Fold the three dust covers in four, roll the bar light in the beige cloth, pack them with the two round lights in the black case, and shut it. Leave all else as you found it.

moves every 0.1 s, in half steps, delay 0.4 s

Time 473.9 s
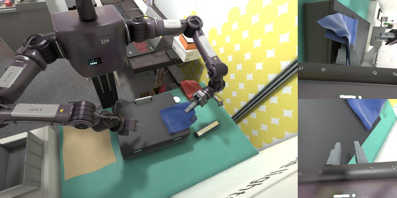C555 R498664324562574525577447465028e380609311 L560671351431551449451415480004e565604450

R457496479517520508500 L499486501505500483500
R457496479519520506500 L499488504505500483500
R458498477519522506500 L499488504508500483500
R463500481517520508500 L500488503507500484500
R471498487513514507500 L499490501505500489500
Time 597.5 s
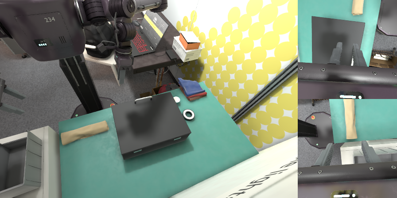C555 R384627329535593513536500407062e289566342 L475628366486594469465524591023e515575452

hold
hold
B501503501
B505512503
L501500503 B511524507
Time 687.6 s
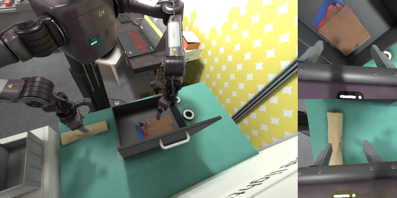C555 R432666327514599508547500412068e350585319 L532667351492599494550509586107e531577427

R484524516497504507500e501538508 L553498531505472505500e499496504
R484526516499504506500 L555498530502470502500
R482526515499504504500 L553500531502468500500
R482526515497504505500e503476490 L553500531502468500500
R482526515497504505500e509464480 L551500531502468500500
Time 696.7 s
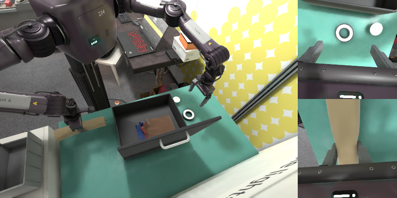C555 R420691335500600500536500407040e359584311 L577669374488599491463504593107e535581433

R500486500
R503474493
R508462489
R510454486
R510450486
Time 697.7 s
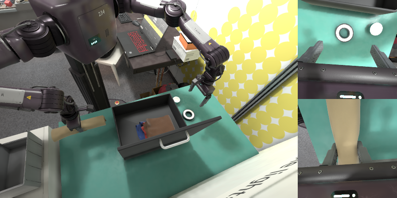C555 R422681331500600500536500407040e356582313 L577669374488599491463504593107e535581433

R523476493
R532480495500502500500
R542482500502502502500
R551482505
R560484508
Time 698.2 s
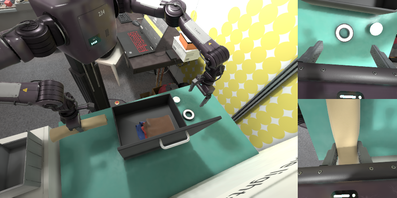C555 R427671327500600500536500407040e358583312 L577669374488599491464504593107e535581433

R564486511502500500500
R567488515502502500500
R563492519502502500500e587494473
R562494521e584482480 Le495502491
R558496524502500500500e583474486 Le495506491
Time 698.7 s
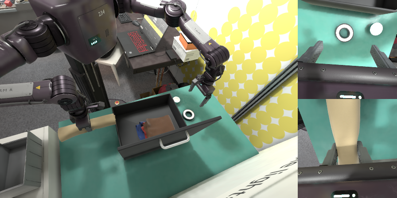C555 R439667327499600501536502407040e373583303 L577669374488599491463504593107e535581433

R558496526e584468492
R563496527502502500500e589466499
R565498527e590464505
R565498527e584464510
R565496527502500500500e583476516
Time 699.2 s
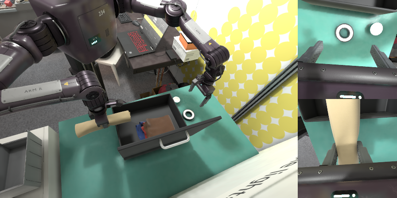C555 R457666331499600503535504406040e395580296 L577669374488599491464504593107e535581434

R565496529e577492517
R565498529502502500500e574500520
R565500527502502500500e570504522
R565498527e566502525
R561498528502500500500e563502527
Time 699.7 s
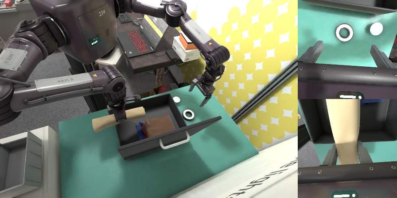C555 R475666338498600505534505406040e418571298 L577669374488599491463504593107e535581434

R558498526502502500500e559504530
R556498524e555504530
R552500523502500500500e551506531
R548502521502500500500e544506528
R548506521502502500500e547510534
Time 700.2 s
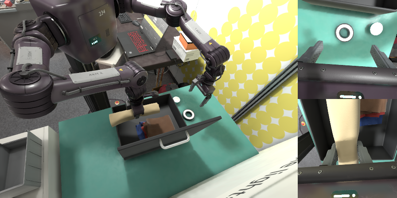C555 R494666345497600507533507406040e437571304 L577669374488599491464504593107e535581434

R548512521502500500500
R545520520502500500500
R541524520502500500500
R531528518502500500500
R520528511504500499500
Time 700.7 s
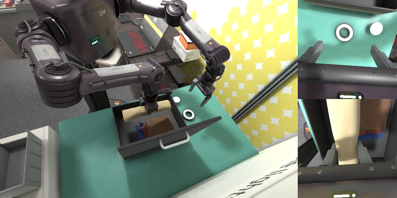C555 R509667352497600509531509406040e450573312 L577669374488599491463504593107e535581434

R507528505
R498528502504500499500
R494530503
R496530503502500502500
R497532505504500501500
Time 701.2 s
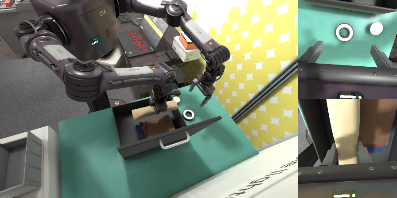C555 R520675356496599511532512406040e459578320 L577669374488599491464504593107e535581434

R496532503
R496528501502500500500
R498518502502500500500
R496508503
R496500501
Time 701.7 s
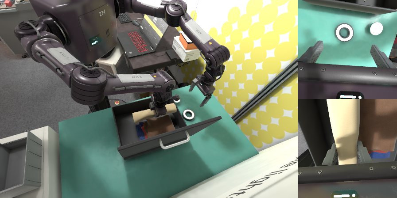C555 R520685357495599515532516406040e460585321 L577669374488599491463504593107e535581434

hold
hold
hold
hold
R496496499
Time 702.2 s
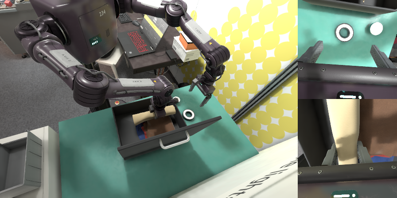C555 R519689357495599516532517407040e460587322 L577669374488599491464504593107e535581434

hold
hold
hold
hold
R496504501502500502500
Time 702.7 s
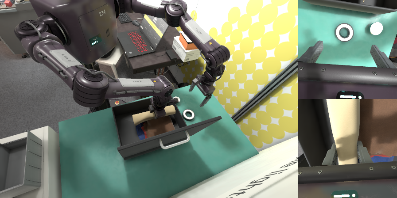C555 R519689357495599516532517407040e460587322 L577669374488599491463504593107e535581434

R496510501
R496518501502500502500
R496522503504500501500
R495522505
R495518505504500499500
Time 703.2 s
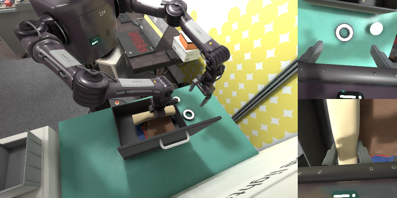C555 R519690357494598516531517407040e460588322 L577669374488599491464504593107e535581434

R495516507
R495514509
R492510515
R491510520
R489510524
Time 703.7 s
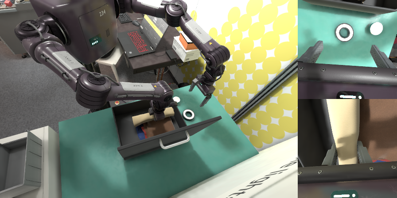C555 R519696358493598520531521407040e461592323 L577669374488599491464504593107e535581434

R489508524
R491510522
R491512520
R491514520
R490512518
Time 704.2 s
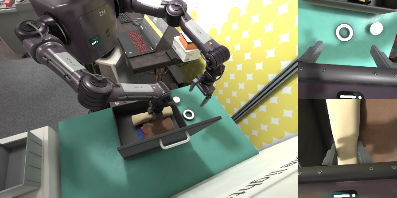C555 R517700362493598520531521407040e461595324 L577669374488599491464504593107e535581434

R492514515
R492516515
R494512511
R495508507
hold
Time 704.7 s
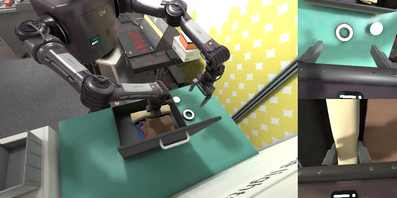C555 R515704368493598520531521407040e462598326 L577669374488599491463504593107e535581434

hold
hold
hold
R498498500
hold
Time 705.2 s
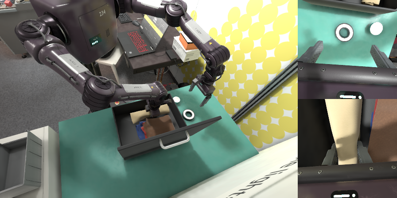C555 R515708370493598520531521407040e462600327 L577669374488599491463504593107e535581434

R496500501
R496502501
R498504500
R498502500
R498496500
hold
R498498500
hold
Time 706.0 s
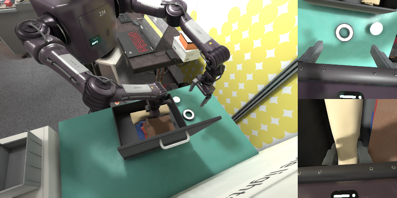C555 R515708370493598520531521407040e462601328 L577669374488599491464504593107e535581434

hold
L494496503
hold
R496500501500500500522
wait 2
R498498500
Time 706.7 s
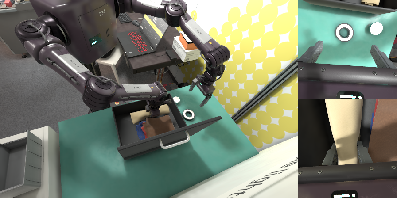C555 R515708370493598520531521407040e462601328 L577669374488599491463504593107e535581434

hold
hold
hold
hold
hold
R498494498
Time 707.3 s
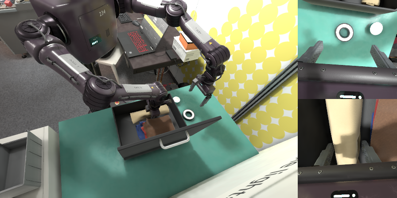C555 R515708370493598520531521407062e462601328 L577669374488599491463504593107e535581434

R498490498
R497482496
R497476496
R499472494
R499470494
R499466494
R499464492
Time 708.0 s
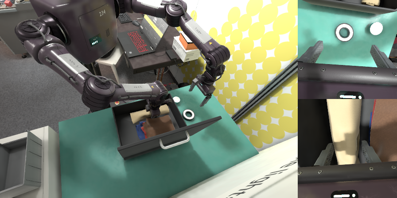C555 R515706370493598520531521407062e462600327 L577669374488599491464504593107e535581434

R501460490498500498500
R501456490495500497500
R500448488495500495500
R498444484495500493500e489464481
R497442480493500493500e489462483
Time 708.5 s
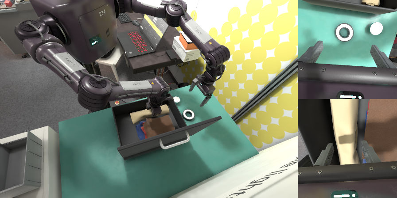C555 R515697368493598520531521407062e461595324 L577669374488599491464504593107e535581434

R495444480493500495500e492464487
R493446481495498495500
R491452479495496493500
R482456474495496493500
R471456470497494492500
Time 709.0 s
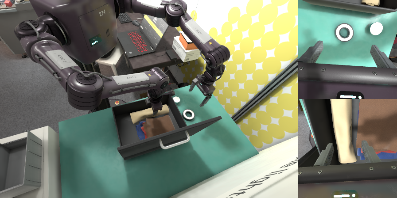C555 R516682363499599514532513406062e458586319 L577669374488599491463504593107e535581434

R459458466497494490500
R450460463497494490500
R446462461499492492500
R444464460497492492500
R444468460497494490500e423480471
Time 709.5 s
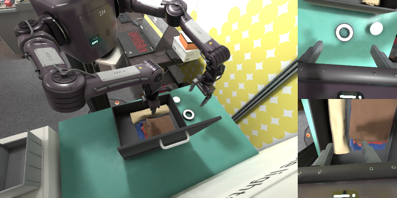C555 R511669356506599510537507407062e450578312 L577669374488599491464504593107e535581434

R444474462499494492500
R444476466499492494500
R447478467501492494500
R447480467503494495500
R445482468503494495500
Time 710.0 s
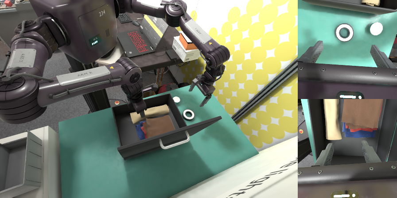C555 R496660345515599508543501410062e429572301 L577669374488599491464504593107e535581434

R445482468501494496500
R443484468501494496500
R443486468503492495500
R443490468503492495500
R452492475502494498500
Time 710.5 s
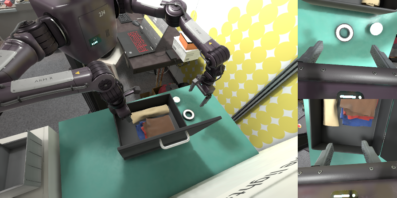C555 R481654335520597511549500413062e404573297 L577669374488599491464504593107e535581434

R467494485502496498500
R485498494
R496500501
L499500504
hold
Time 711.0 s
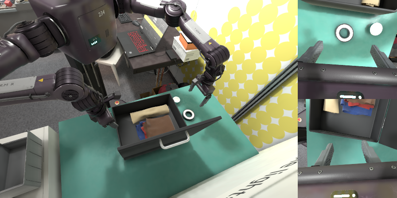C555 R467651326523596515555500416062e381578300 L577669374488599491464504593107e535581434

hold
hold
hold
R499498504
hold
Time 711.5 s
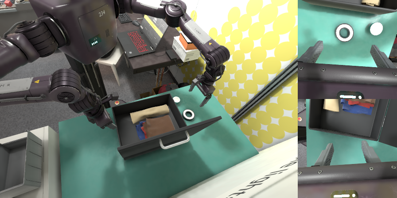C555 R466651325523596515555500416062e378579301 L577669374488599491464504593107e535581433

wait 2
L497498507 B500500499
L497498510 B500500498
L498498514500498500500 B500500496
L501500518500496500500 B501501494
L501500522 B501501492
R501498504 L502500524500496500500 B501501491
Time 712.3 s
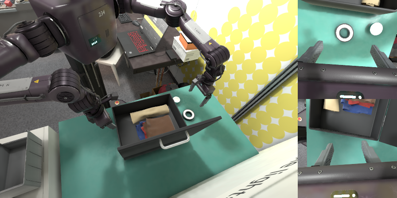C555 R466651326523596515555500416062e378579301 L577669374488599491464504593107e535581433

L505498528 B501500490
L503498530500496500500 B501501488
L502498532498494500500 B501501486
L505498536498494500500 B501501485
L506498542500494500500 B502501484
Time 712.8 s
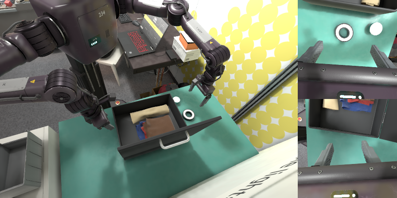C555 R463651324524596515552500415062e374579302 L577669375488599492463504593107e539581436

L507498541500492500500 B502501482
L508498543500492500500 B502501481
L507500546500492500500 B502502481
L506498548500492500500 B502502480
L507498550500492500500 B502501479
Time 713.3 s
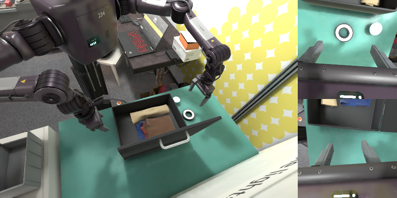C555 R458651322525596513547500412062e369579305 L577669375488599491463504593107e543580440

L508498550500492500500 B502501478
L507500550500490500500 B502502477
L509500552500490500500 B502502477
L510500554500492500500 B502502477
L509498554500490500500 B502502476
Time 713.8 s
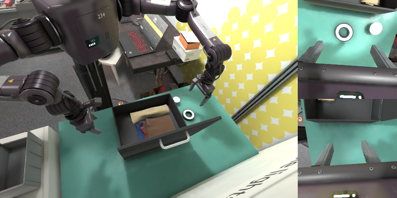C555 R452651320525596511540500409062e361579309 L577669375489599491463504593107e548580443

L510498554500490500500 B502501476
L510498554501490502500 B502501476
L508498553501490502500e502494539 B502502477
L508498551500492500500 B502502477
L509500551500492500500 B502502477
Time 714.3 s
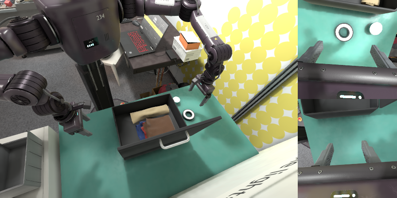C555 R443651318526596509532500405062e352579315 L577669375489599491463504593107e553580446

L510500551500490500500 B502502477
L510498549500490500500 B502501478
L508498548500492500500 B502501479
L505498545500492500500 B502502480
L507498543500492500500 B502502480
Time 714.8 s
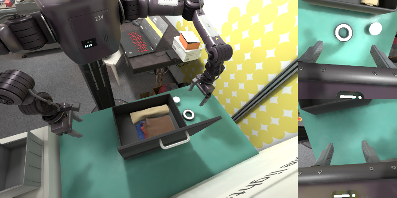C555 R434651316527596507523500403062e344578322 L577669375488599491463504593107e557579447

L509500541500494500500 B502501481
L506500539500494500500 B502501483
L504498536500494500500 B502501484
L505498533500494500500 B501501485
L506498530500494500500 B501501487
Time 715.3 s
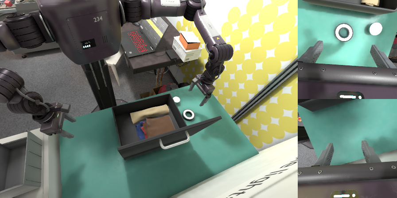C555 R426651316527596504514500401062e336578330 L577669375488599491463504593107e560580448

L504498529500494500500 B501501488
L503498525 B501501489
L503498520502498499500 B501501491
L502498516502496499500 B501500493
L501498512 B500500495
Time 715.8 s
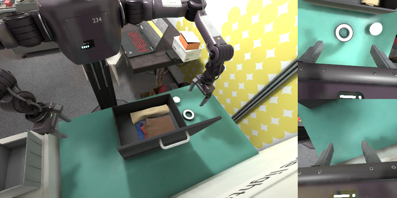C555 R421651315528596503509500400062e332578334 L577669375488599491463504593107e561581448

L499498508 B500500496
L498498507
hold
hold
L499514498
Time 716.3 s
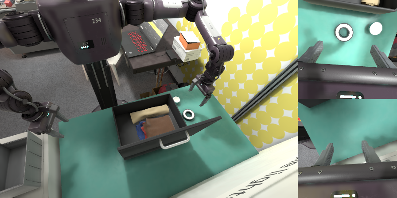C555 R418651315528596502506500400062e329578337 L577669375489599492464504593107e561581448

L501530494
L501546492503500500500
L501556489
L501558489
L503556490501500502500
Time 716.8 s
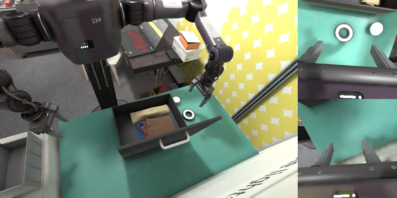C555 R418651315528596502506500400062e329578337 L577671374488599492464504593107e561581448

L501552492
L499550493
L499546496502500499500
L497540500503500500497
L498538501
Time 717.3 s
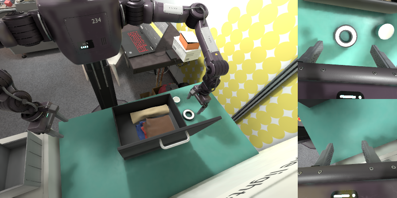C555 R418651315528596502506500400062e329578337 L578687371487599494464501593107e562585439

L498536501
L498534501
L496532501
L496530501e497510480
L498528501499500498497
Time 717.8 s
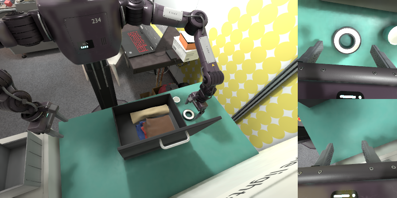C555 R418651315528596502506500400062e329578337 L578699370487599495464499593106e562590432

L500524500
L497522502
L497516502
L497510500
hold
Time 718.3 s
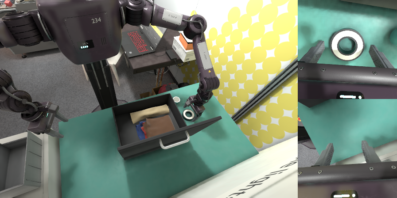C555 R418651315528596502506500400062e329578337 L578709370487599495464500593101e561594428

hold
hold
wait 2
L499498498
hold
L497498500
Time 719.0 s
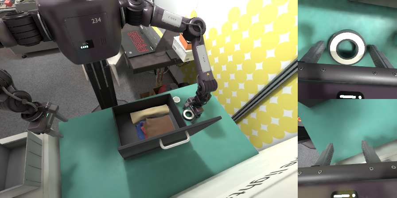C555 R418651315528596502506500400062e329578337 L577712370487599495464500593101e561596426

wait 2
L498498501500500500460
L498498501500500500460
L498498501500500500460
hold
L498498501500500500460
L498498501500500500460
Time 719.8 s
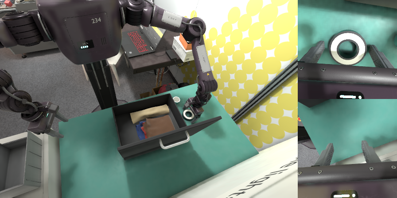C555 R418651315528596502506500400062e329578337 L577712369487599495464500593101e561596426

L498498501500500500490
L498498501500500500490
L498498501500500500490
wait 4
L498492501
L498486501
L498476501
L498468504
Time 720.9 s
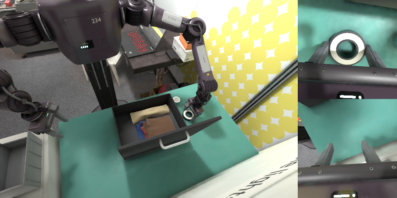C555 R418651315528596502506500400062e329578337 L577712369487599495464500593078e561596426

L497462502
L498460501
L498460501
L498456501
L497448500
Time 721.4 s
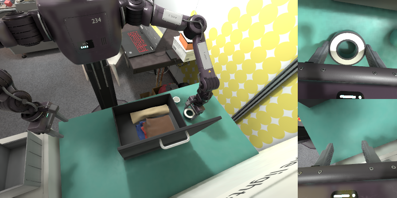C555 R418651315528596502506500400062e329578337 L577706370487599495464500593078e561594428

L494440499
L492436499
L489436499
L486444495
L484456495e503484500
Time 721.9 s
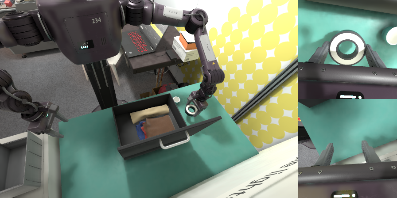C555 R418651315528596502506500400062e329578337 L577694369487599495464500593078e562589433

L474468490e501486494
L464476483
L446482473
L431486467
L425488465
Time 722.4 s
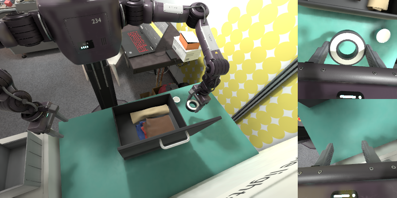C555 R418651315528596502506500400062e329578337 L574680368487599495464500593078e562584437

L419488462
L418490463
L420494463e494498457
L426496467e493498455
L429498467500502500500e490500452
